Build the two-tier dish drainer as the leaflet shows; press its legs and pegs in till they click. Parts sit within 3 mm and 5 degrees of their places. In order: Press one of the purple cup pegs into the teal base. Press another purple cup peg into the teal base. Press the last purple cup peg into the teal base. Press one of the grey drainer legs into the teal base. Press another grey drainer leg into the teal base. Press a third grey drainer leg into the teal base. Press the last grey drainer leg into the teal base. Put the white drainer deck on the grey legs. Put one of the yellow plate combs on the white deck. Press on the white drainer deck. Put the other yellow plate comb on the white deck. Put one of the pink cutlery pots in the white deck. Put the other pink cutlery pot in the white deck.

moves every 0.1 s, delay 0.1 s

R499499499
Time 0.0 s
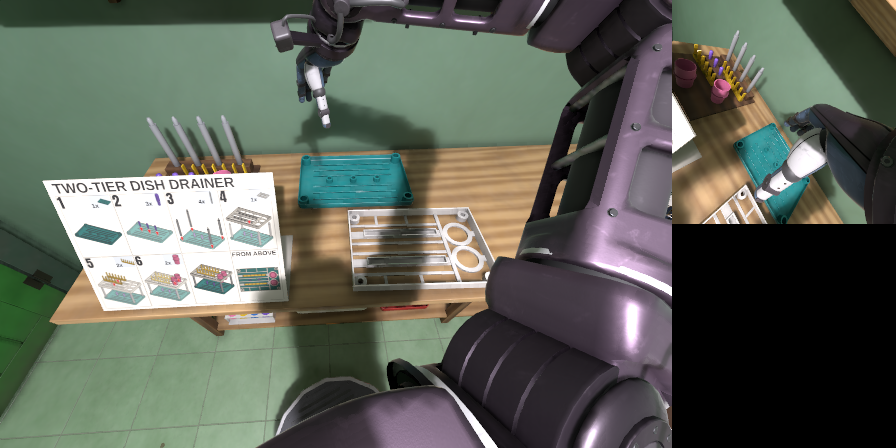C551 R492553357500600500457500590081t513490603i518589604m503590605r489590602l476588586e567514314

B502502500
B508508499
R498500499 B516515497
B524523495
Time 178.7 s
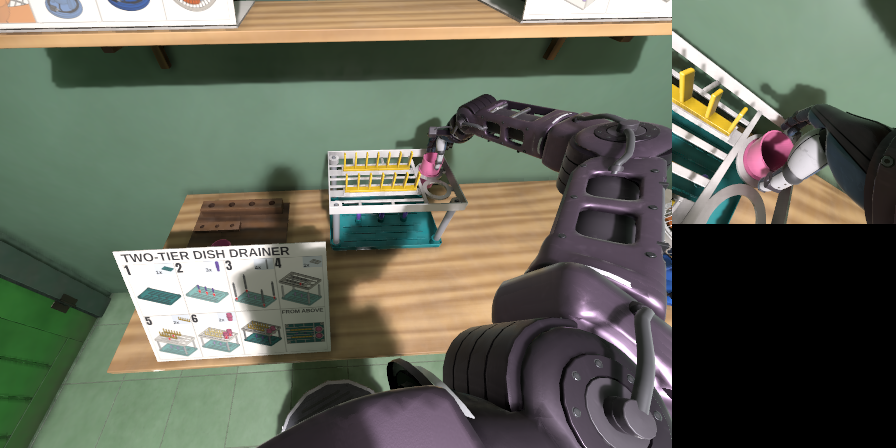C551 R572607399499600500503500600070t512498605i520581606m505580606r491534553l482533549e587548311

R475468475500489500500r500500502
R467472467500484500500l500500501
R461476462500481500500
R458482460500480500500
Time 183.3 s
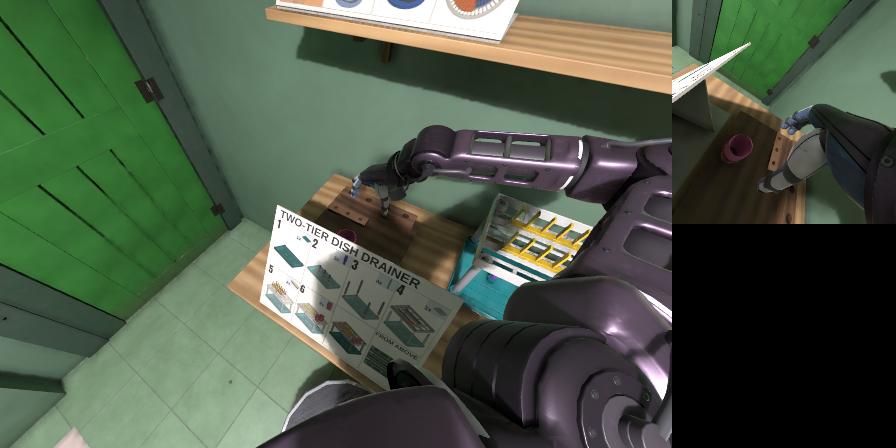C551 R521604349500600499427500568072t512497605i520582606m505582606r491534555l482533550e596549302

hold
hold
R497494500
R493489501
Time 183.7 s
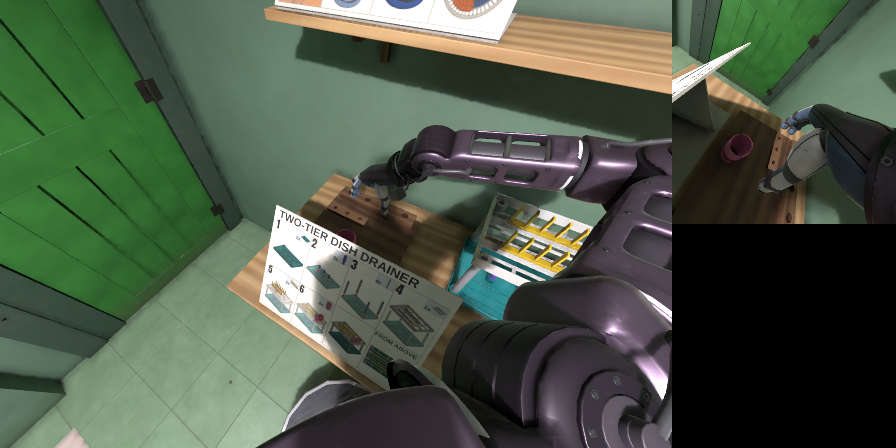C551 R521604349500600499427500568072t512497605i520582606m505582606r491534555l482533550e596549302

R484487505500498500500
R475492509500496500500
R470506512500495500500
R471523511500494500500
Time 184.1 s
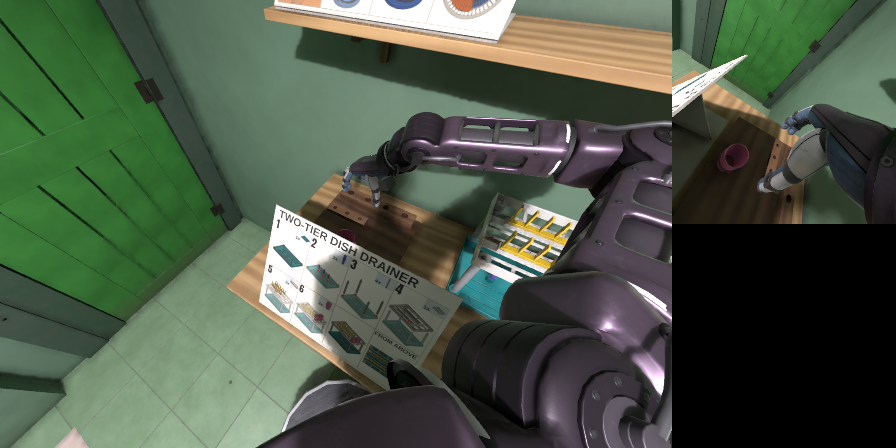C551 R513601353500600499424500565072t512497605i520582606m505582606r491534555l482533550e590545309

R479541508500493500500
R488553504501492500500
R497558498501491500500e486517512
R501558493501491500500e488517510
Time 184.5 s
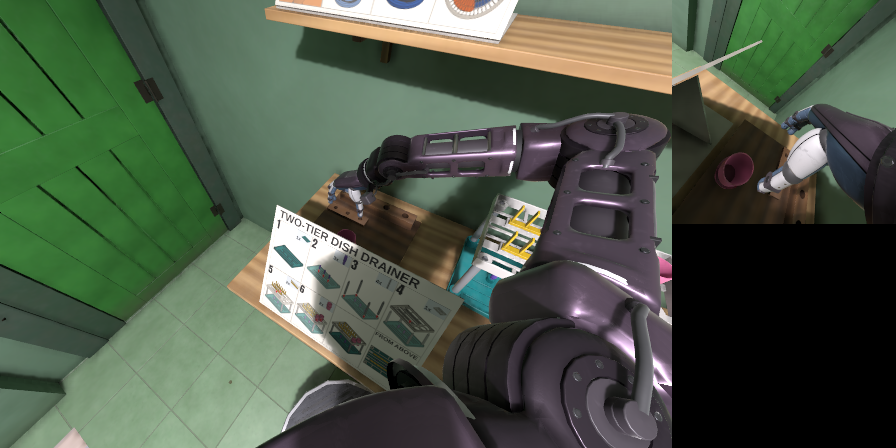C551 R507619355500600499418501557072t512497605i520582606m505582606r491534555l482533550e582549316

R503550491501493500500
R502540491501495500500
R501528494
R500519496
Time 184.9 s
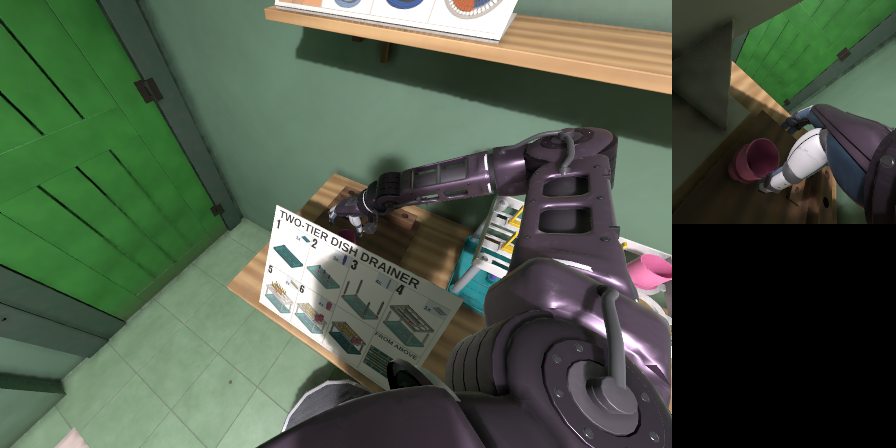C551 R508635352500600500414500551072t512497605i520582606m505582606r491534555l482533550e579554317

R499509498
R500503498500500500500
hold
hold
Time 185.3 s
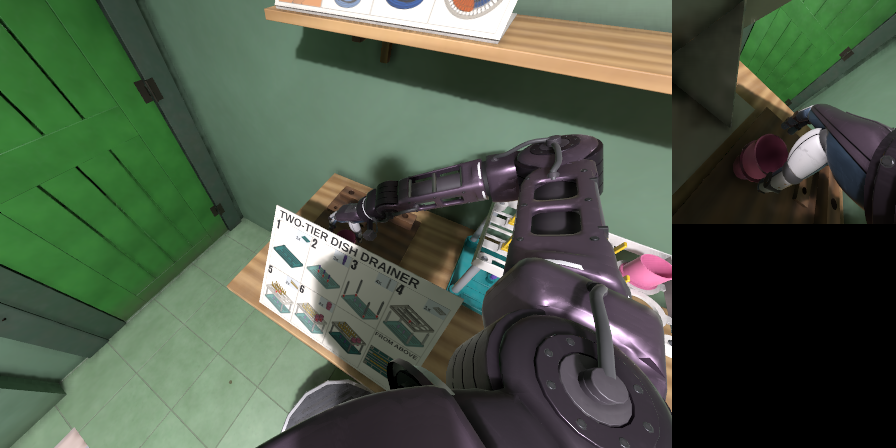C551 R508638352500600500414500551072t512497605i520582606m505582606r491534555l482533550e578557318

hold
R499503499
R499507499
R499511499
R499513499t500504500i500497500m500496500
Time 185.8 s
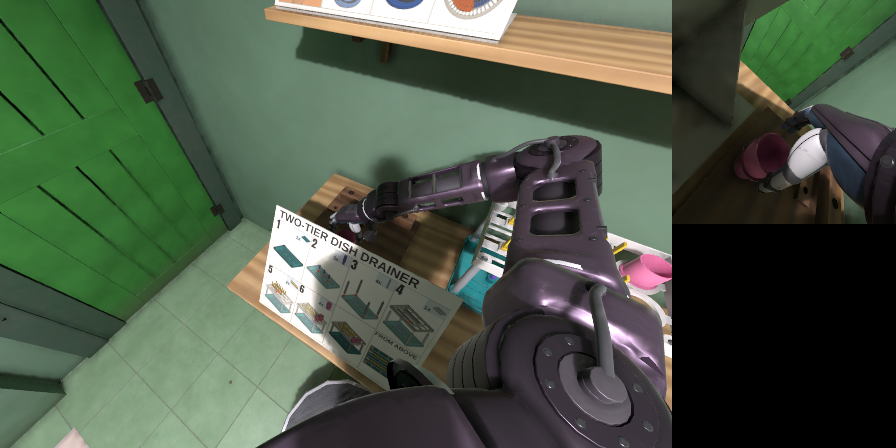C551 R508640352500600500414500551072t512497605i520582606m505582606r491534555l482533550e578558318

R499511499
R499508499i500497500m500496500
R499504498t500503500i500497500m500495500
Rt500503500i500497500
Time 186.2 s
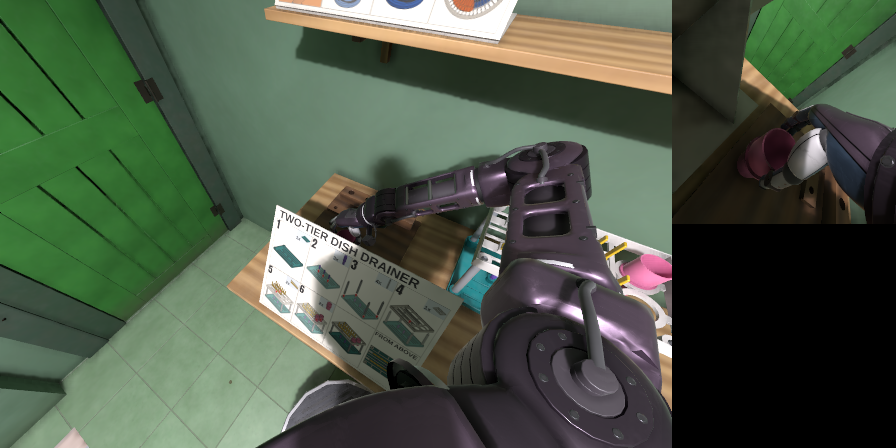C551 R508644352500600500414500551065t513501605i520578606m505578606r491534555l482533550e577560319

R500500499t500503500i500497500m500495500
Rt500503500i500497500m500495500
Rt500503500i500497500m500495500
R499500499t500503500i500497500m500495500
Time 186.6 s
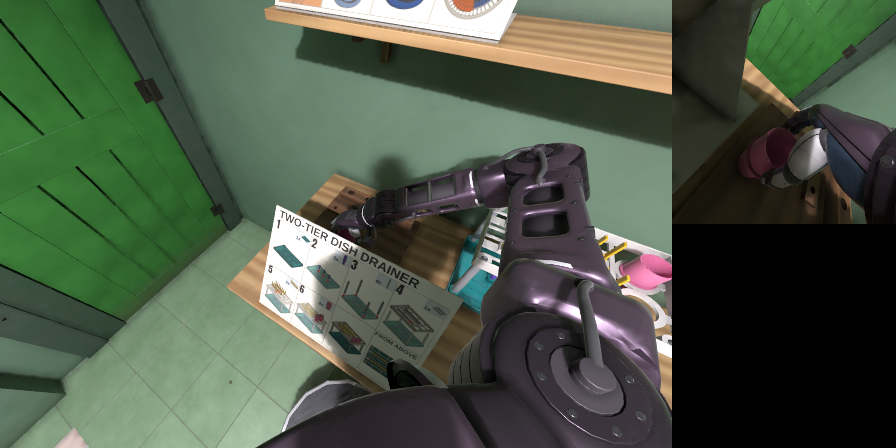C551 R508645352500600500414500551056t513504605i520574606m505571606r491534555l482533550e577560319

Rt500498500i500497500m500499500
Ri500497500
Ri500497500
Ri500497500
Rt500499500i500497500
Ri500496500
Rt500499500i500496500
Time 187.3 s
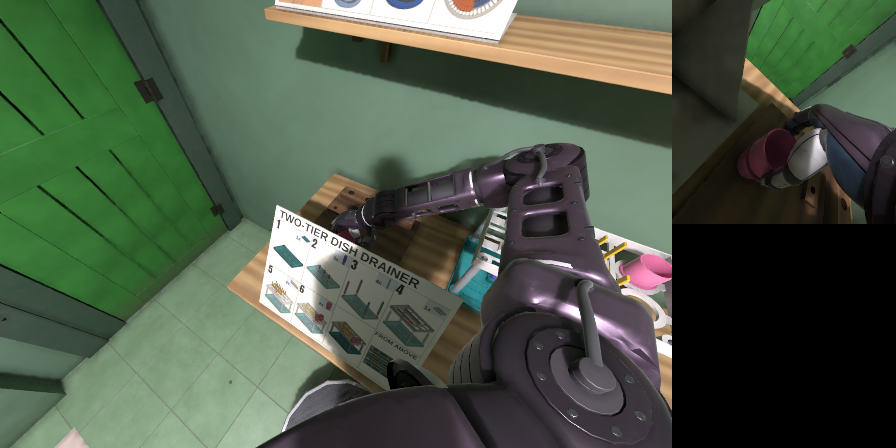C551 R508645352500600500414500551055t512502605i520569606m505570606r491534555l482533550e577561319

R500500498t500502500i500499499m500498499
Rt501508500i500498499m500495499r500500499l500500499
Rt501514500i500496499m500493498r500500497l500500498
Rt501513500i500494500m500494499
R499496499t500514500i499492500m500493499l501500498
